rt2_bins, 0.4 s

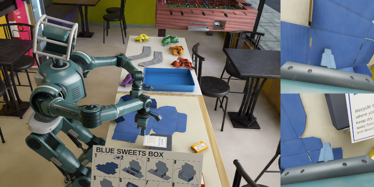R 521 -144 51, 1 0 -100, -6 -100 0, 0. L 448 109 27, 5 -36 -93, -9 -93 35, 0. Base. Camera 626 -1171 964, -10 84 -54, 99 14 3

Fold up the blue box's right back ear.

0 126 130 113 127 129 127 254 128 128 128 128 128 128 254 128 128 128
